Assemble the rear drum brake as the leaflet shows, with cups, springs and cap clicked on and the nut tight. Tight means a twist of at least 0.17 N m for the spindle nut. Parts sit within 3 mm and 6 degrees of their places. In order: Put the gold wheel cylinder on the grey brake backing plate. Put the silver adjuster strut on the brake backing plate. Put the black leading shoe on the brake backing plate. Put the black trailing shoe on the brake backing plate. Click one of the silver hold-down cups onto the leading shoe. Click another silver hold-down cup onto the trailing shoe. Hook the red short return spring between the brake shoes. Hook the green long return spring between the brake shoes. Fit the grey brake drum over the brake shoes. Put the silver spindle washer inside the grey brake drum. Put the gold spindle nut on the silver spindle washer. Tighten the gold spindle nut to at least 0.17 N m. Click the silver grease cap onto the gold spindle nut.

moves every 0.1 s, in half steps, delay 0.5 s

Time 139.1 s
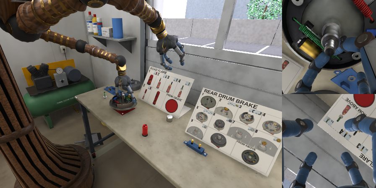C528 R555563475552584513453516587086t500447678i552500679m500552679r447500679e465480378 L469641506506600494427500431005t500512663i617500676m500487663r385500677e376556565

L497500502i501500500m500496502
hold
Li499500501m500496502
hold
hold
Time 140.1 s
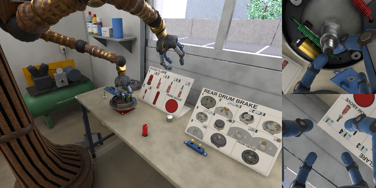C528 R555563475552584513453516587086t500447678i552500679m500552679r447500679e465480378 L468641506505600494427500431013t500516664i619500676m500483662r383500676e376556565

R447524574508496502500t500502500i497500499m500496499r503500499e522530536 L446450554507498465500i517500488r482500488
R448524569510496501500t500509497i487500495m500487495r513500495e520532532 L444454555509498462500i511500491r489500492e417494590
R442528577511496503500t500502500i495500499m500496499r505500499e522538540 L434458565511498461500i507500494r493500494e404488593
R436532588511494503500t500498501i501500501m500503501r499500501e525540553 L425460576512498462500e387494592
R433536597509494504500i506500503m500507503e525542564 L420462584511500475500i502500498r497500497e392490577
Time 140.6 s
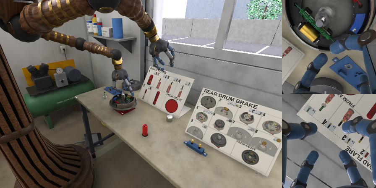C528 R542572496549585517450511586068t500456678i545500679m500544679r455500679e472485388 L462628514518598497428511431014t500516663i634500667m500483664r368500668e367553581

R432536600508496505500r496500502e525544572 L421464590509498492500i501500499m500501500e407478563
R431538598508496505500e522546575 L423470593508496502500i501500499e416470554
R433540597508494505500e518548576 L421476593510496505500e418462550
R433540594508494505500e514550578 L419480594511498507500e415462545
R433542594508494505500e512552582 L419482594510498508500e413462538
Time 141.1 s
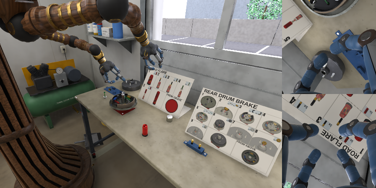C528 R526580519546584527447502585063t500458679i541500678m500541678r459500678e477493400 L445615534550586506438541433013t500516663i645500658m500483663r355500658e339551606

R431544595508494505500e507552585 L419486594510496508500e411458535
R431548595508496505500e502556585 L418488596511496507500t500503500m500497500e411462526
R434552592508496505500e498558585 L420490595511496510500t500508500m500491500e413458522
R436558591506496506500e492558587 L420494595510496513500t500513500m500486500e419456516
R439562588497496511500e484548605 L420498595510494517500t500515502m500483502e427450514
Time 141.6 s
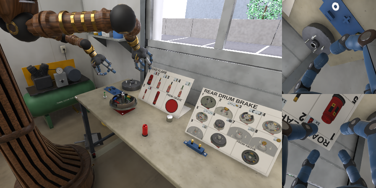C528 R508592547540585535443494582065t500458679i543500679m500543679r457500679e482506421 L424609560548587515438545435012t500516663i645500658m500484663r354500657e314542620

R444562585485496518500 L422498592509494518500t500514505m500485505e435450509
R455556572474498523500 L433500578507496515500t500508505e442460505
R464550560469498526500 L445504564505498509500e444474501
R468546552469498526500 L453502557503498505500t500501501e450478498
R470546544471498522500 L461500544502498503500
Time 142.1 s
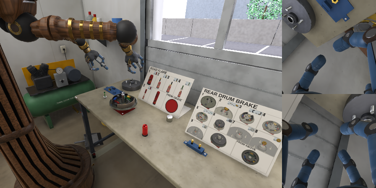C528 R491608573533586538441487579065t500458679i543500679m500543679r457500679e481519446 L402607586539589525437546438038t500529663i646500658m500472663r354500657e289530626

R473546537476500519500 L471500529
R479546534479500515500 L477502521503500501500
R482548528482500513500 L483502518
R484548519491500508500 L491500508
R491542508
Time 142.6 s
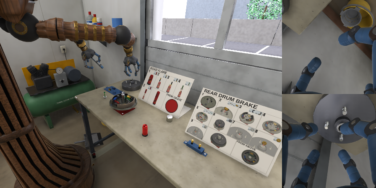C528 R480624590511599513441496581065t500458679i543500679m500543679r457500679e470527479 L387608605532590529434543438055t500537668i646500658m500462668r354500657e272522626

R497524499
hold
R500498496500500500500
hold
R499498498
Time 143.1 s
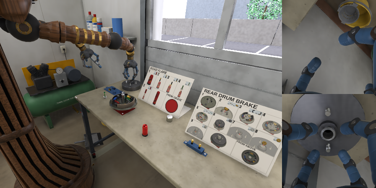C528 R475637596499600500441500581065t500458679i543500679m500543679r457500679e456537497 L383608609531590530434544439056t500537668i646500658m500462668r354500657e267522625

hold
hold
hold
R501498495 L501496495
R503498493 L503496493
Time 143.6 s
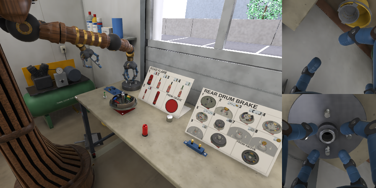C528 R475638597500600500441500581065t500458679i543500679m500543679r457500679e455537498 L383608609531590530434544439056t500537668i646500658m500462668r354500657e267522625

R503498493 L503498493
hold
L501498497
hold
R498500497
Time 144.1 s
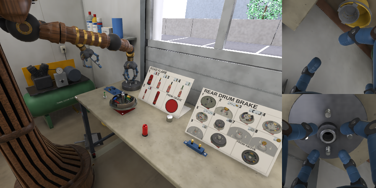C528 R476638596500600500441500581065t500458679i543500679m500543679r457500679e455537497 L384608609531590530434544439056t500537668i646500658m500462668r354500657e267522626

R498510497
R499520498
R499524498
R501524497e479512520
R500524496
R501522497t500503500i497500500m500497500r503500500
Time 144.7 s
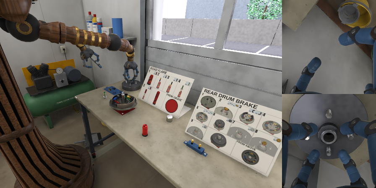C528 R476639596500600500441500581065t500458679i543500679m500543679r457500679e455538497 L384608609531590530434544439056t500537668i646500658m500462668r354500657e268522626

R498514497t500508500i491500500m500492500r509500500
Rt500512500i488500500m500488500r513500500
R500498496t500512500i487500500m500488500r513500500
Rt500503498i494500497m500494497r506500497
Rt500515491i477500487m500478487r524499486
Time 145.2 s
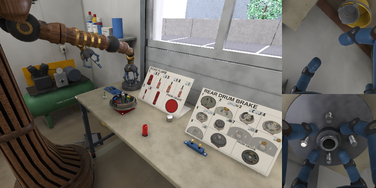C528 R476646597499600500441500581064t500458679i542500679m500542679r458500679e452542500 L384608609531590530434544439056t500537668i646500658m500462668r354500657e268522626

Rt500527482i461500473m500462474r540499472
R500494496t500533479i455500467m500456468r547499466
R500482496m500456469
R500466496
R498448489i455500468r546500467
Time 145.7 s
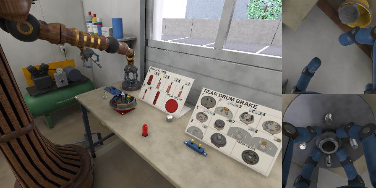C528 R476648596500600500441500581045t500467678i532500678m500532678r467500679e451542500 L384608609531590530434544439056t500537668i646500658m500462668r354500657e268522626

R498426480i455500467m500455468
R496410463502498499500e545452459
R495384445502496499500e558438441
R496388435500496500500e555438436
R495404430499496503500e545448440
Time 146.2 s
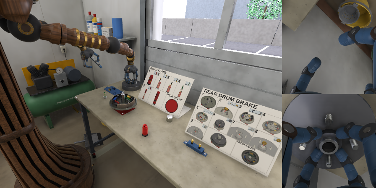C528 R476646596500600499441500581043t500469677i531500677m500531677r468500678e454541498 L384608609531590530434543438056t500537668i646500658m500462668r354500657e267522626

R494422424499494503500
R494426421499494503500
R495432419498494501500
R490438415498494501500e527466430
R491442412499494503500e525472429
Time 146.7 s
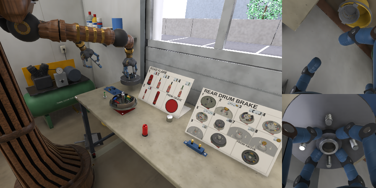C528 R474624581501600500439500579043t500469677i531500677m500531677r468501678e470527479 L384608608531590530434544439056t500537668i646500658m500462668r354500657e267522626

R490446410499494503500e521478427
R492454409498494501500e517480424
R492456409500494500500e513476422
R491462407498494501500e510476424
R490466406499494503500e506478421
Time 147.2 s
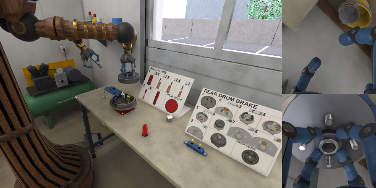C528 R473612559501600500435500576043t500469677i531500677m500531677r468501678e479518456 L384608609531590530434544439056t500537668i646500658m500462668r354500657e267522626

R491472405499494503500e502486419
R492472406500494500500e499482421
R490476406500494500500e494482424
R490478406498496501500e493484423 Le505502501
R490482406498496501500e487476421
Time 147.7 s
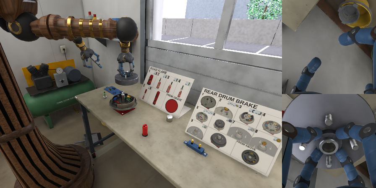C528 R470606533500600500430500572043t500469677i531500677m500531677r468501678e482513431 L384608608531590530434543439056t500537668i646500658m500462668r354500657e267522626

R490488410e484480423
R490500426498498501500e485504441
R493514450498498501500e490518464
R495530477e498512489
R495542496e502522508
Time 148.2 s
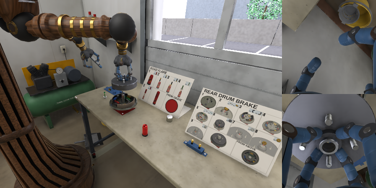C528 R468604507501600500427500568043t500469677i531500677m500531677r468500678e480509406 L384608608531590530434544439056t500537668i646500658m500462668r354500657e267522626

R495538503e504524514
R496528500e502520508
R495506499e501510506
Re502496503
hold
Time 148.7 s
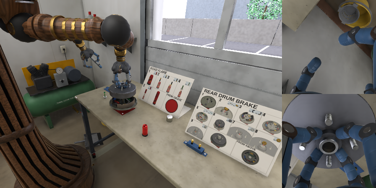C528 R467615495500600500426500567043t500469677i531500677m500531677r468501678e477514396 L384608608531590530434544439056t500537668i646500658m500462668r354500657e268522626

hold
hold
R497484502500498500500
R495488503
R494490501
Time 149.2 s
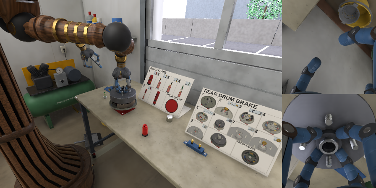C528 R467621495500600500426500567043t500469677i531500677m500531677r468501678e478518397 L384608608531590530434544439056t500537668i646500658m500462668r354500657e268522626

R495490499
R496490498
R497492499
R497492499
R496492500
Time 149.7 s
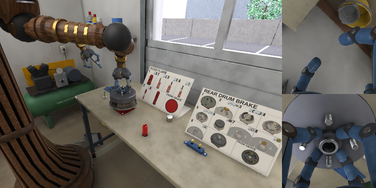C528 R467622496499600500426500567043t500469677i531500677m500531677r468501678e478519397 L384608608531590530434544439056t500537668i646500658m500462668r354500657e268522626

R496490500
R496490500
R497490499
R496490500
R496490500
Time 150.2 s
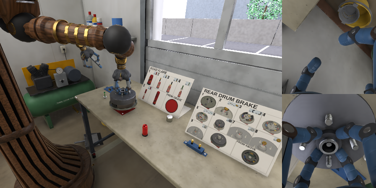C528 R467625496499600500426500567043t500469677i531500677m500531677r468501678e478521398 L384608608531590530434544439056t500537668i646500658m500462668r354500657e268522626

R496492500
R497492499
R497492499
R497490499
R496490500
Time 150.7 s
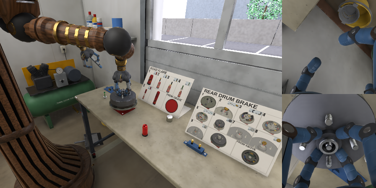C528 R467628496499600500426500567043t500469677i531500677m500531677r468501678e478522398 L384608608531590530434544439056t500537668i646500658m500462668r354500657e268522626

R496490500
R497492499
R497492499
R497492499
R497494499
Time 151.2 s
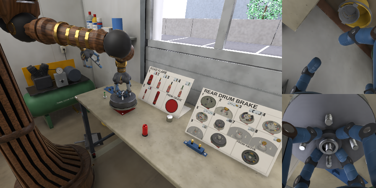C528 R467631496499600500426500567043t500469677i531500677m500531677r468501678e477524398 L384608608531590530434544439056t500537668i646500658m500462668r354500657e268522626

hold
hold
R497488499
R497500499t500525486i464500478m500465478r537500477e502496508
R497498499t500509496i487500494m500487494r514500494
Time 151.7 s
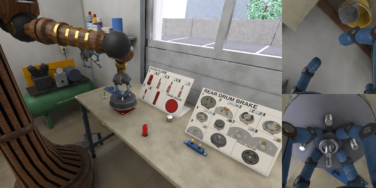C528 R467632496500600500426500567043t500469677i531500677m500531677r468501678e477525399 L384608608531590530434544439056t500537668i646500658m500462668r354500657e268522626

Rt500499500i500500501m500500501r500500501
R497496499t500499500i501500500m500501500r499500500
Rt500499500i501500500m500501500r499500500
Rt500499499i501500499m500502499r499500499
Rt500497499i503500499m500504499r497500499
Rt500497499i503500499r496500499
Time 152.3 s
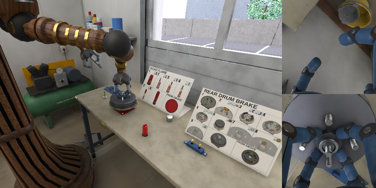C528 R467632496500600500426500567045t500467678i532500678m500532677r467500678e478524399 L384608608531590530434544439056t500537668i646500658m500462668r354500657e268522626

Rt500498500i503500500m500502500
R497498499t500498501i504500501m500502501r497500501
R496498500t500498501m500503501r497500501
Rt500497501i503500501m500503501
Rt500498501m500502501
hold
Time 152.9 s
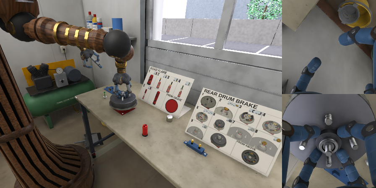C528 R467632496500600500426500567054t500463677i536500677m500537677r463500677e478524399 L384608608531590530434544439056t500537668i646500658m500462668r354500657e268522626

Rm500501501
R499490498 L511496487500502500500t500494495m500506495
R497472499 L534492468501506502500e555494509
R499456498501500497500 L559492448502514503500e586494511
R502450496 L580496431502522503500m500504499e609502506
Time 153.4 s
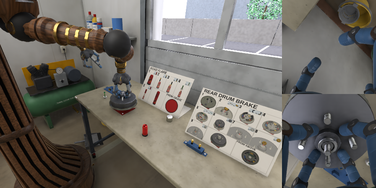C528 R467632496500600500426500567061t500460678i540500678m500540678r460500678e478524399 L384608608531590530434544439056t500537668i646500658m500462668r354500657e268522626

R518444487504500491500 L589504420503528498500m500505500e606512501
R547440469512500477500 L588510418506534491500e593520495
R571444452518500464500 L585518420508538490500t500498500e585526490
R582456443521500454500 L582526420508538493500e591528484
R590468441520500453500 L583538421508538498500t500497500e596524481
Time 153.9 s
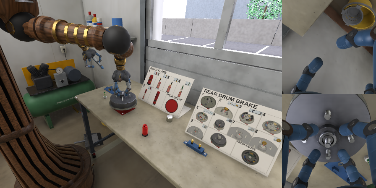C528 R467624496501600500426501567061t500460679i540500678m500541679r460500678e478519398 L396607598532590528427543446044t500532663i646500658m500468663r354500657e284521627

R595478440513500459500 L582548427509538499500e599522475
R599484443504500472500 L579558433509538506500e604516467
R600486444499502482500 L573570439504538519500t500499500e617504457
R596488446497502490500 L566576446501534532500
R587490450494502494500 L556574457495528543500
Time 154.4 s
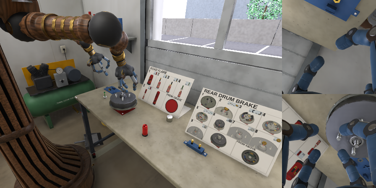C528 R488611484534593515428516568061t500460679i540500678m500541679r460500678e469510376 L421614575545587521416549476038t500529663i646500658m500472663r354500657e311527624

R580490451494502494500t500497500i504500500m500503500r497500500 L548570464490526546500
R580490451492504495500 L541574468488522542500
R585492451493504497500t500497500 L535580469488518538500
R591492450492502498500 L523572479491514524500e565548433
R595494445492502498500e508486514 L510558489496508509500
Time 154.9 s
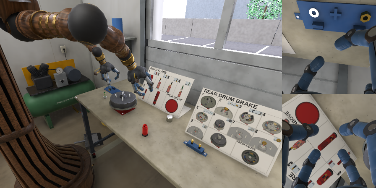C528 R515607469548587514432527568061t500460679i540500678m500541679r460500678e462504365 L440634559528595511404527507036t500528663i646500658m500472663r354500657e343528611

R595496445494502494500e508494514 L502534499
R593498446495502491500
R575500454498502492500
R555502467500500493500 L497496499500500500500
R528504481
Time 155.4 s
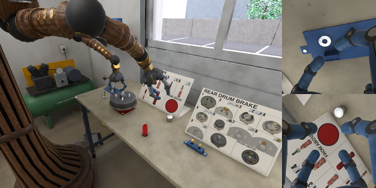C528 R541606454549587506434533568068t500456679i544500678m500544679r457500678e462499366 L448654552500600500402500522036t500528663i646500658m500472663r354500657e362539593

R508502493
hold
hold
hold
hold
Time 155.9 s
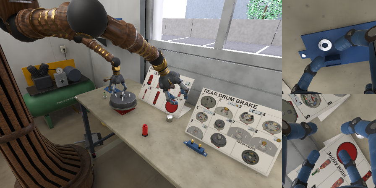C528 R559607443554584504436537567068t500456679i544500678m500544679r457500678e463501366 L448656552500600500402500522036t500528663i646500658m500472663r354500657e363540593

L498498501
R497498502 L495498503
hold
hold
hold
hold
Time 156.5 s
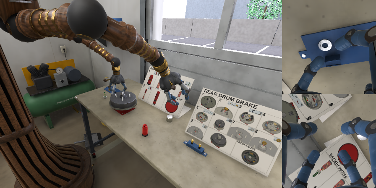C528 R560608443554584504436538567068t500456679i544500678m500544679r457500678e463502366 L448656552500600500402500522036t500528663i646500658m500472663r354500657e363540593

L503506493
L509516488
L507524489
L501524495t500497500m500503500
L497516499t500495500m500505500
L498504501t500495500m500505500
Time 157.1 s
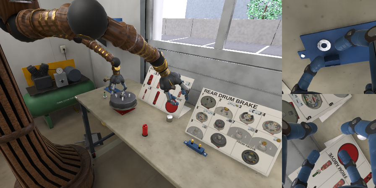C528 R560608443554584504436538567068t500456679i544500678m500544679r457500678e463502366 L448656552500600500402500522036t500528663i646500658m500472663r354500657e363541592

Lt500495500m500505500
Lt500495500m500505500
L497498499t500499499m500502498r500500501
Lt500497497i496500504m500505496r504500504
L497498499t500496497i492500506m500507495r508500506
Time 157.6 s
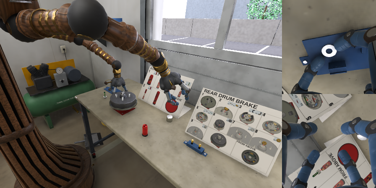C528 R560608443554584504436538567068t500456679i544500678m500544679r457500678e463502366 L450662550500600500402500522029t500524663i646500658m500476663r354500657e364544589

L497486499r508500506
L495472499i492500506r508500506
L489462493501500497500t500496497i492500506r508500506
R496496500 L480456482501500495500i492500505r508500505e493470519
L466450467502502485500i492500505r508500505
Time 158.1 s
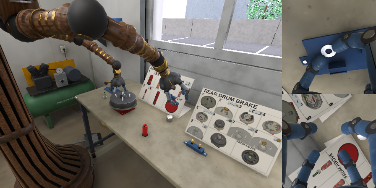C528 R560608443554584504436538567068t500456679i544500678m500544679r457500678e463502366 L450662550500600500402500522023t500521663i644500659m500478663r356500659e364544589

L459446455505502474500i492500505r508500505
L453446449505502466500i492500505r508500505
L454442444504502460500i491500505m500506497r509500505e463472536
L455440438504504456500i492500504r509500504e467480530
L456438424501504462500e479498515
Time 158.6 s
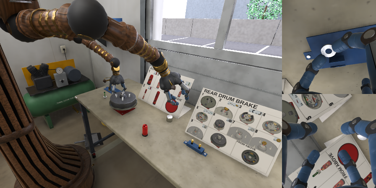C528 R560608443554584504436538567068t500456679i544500678m500544679r457500678e463502366 L447653547504600501403504522023t500521663i630500669m500479663r369500669e360537596

L463436412496504474500i496500502m500506496r504500502
L481438406495506499500e522524478
L497442403493504527500e562504451
L521452403495504545500e591506422
L549460407499504552500e599544393
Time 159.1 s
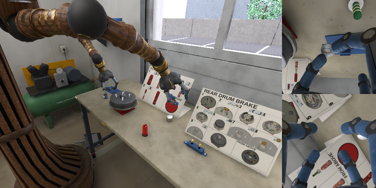C528 R559607443554584504436538567068t500456679i544500678m500544679r457500678e463502366 L436637532539592505410537525021t500520662i619500676m500480663r382500676e350531605

L565472418500502549500e596556376
L580484440499502538500
L594494462502500522500
L604500486501500509500
L596506505
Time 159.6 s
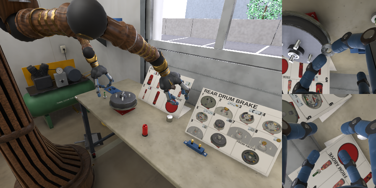C528 R560608443554584504436538567068t500456679i544500678m500544679r457500678e463502366 L436621506525597500407524527021t500520663i616500677m500480663r384500677e366537590

L565516510
L531522509
L510514505
Le504494495
hold
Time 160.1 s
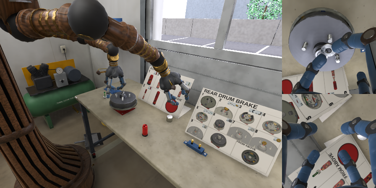C528 R560608443554584504436538567068t500456679i544500678m500544679r457500678e463502366 L460619495498600500404499528021t500520663i616500677m500480663r384500677e384538563

hold
L496500500
L496502500502500499500
L496504500503500498500
L496506500
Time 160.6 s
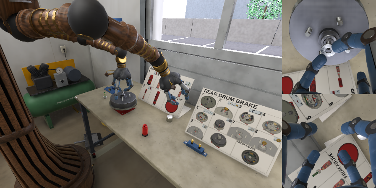C528 R559608443554584504436538567068t500456679i544500678m500544679r457500678e463502366 L467623496500600500404500528021t500520663i616500677m500480663r384500677e385538560

L497508499
L497510499
L496510500
L497508502
L498508501
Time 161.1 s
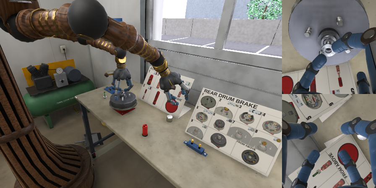C528 R560608443554584504436538567068t500456679i544500678m500544679r457500678e463502366 L467624496501600501404500528021t500520663i616500677m500480663r384500677e385539560

L497508499
L497508499
L497508499
L496508500
L496504500
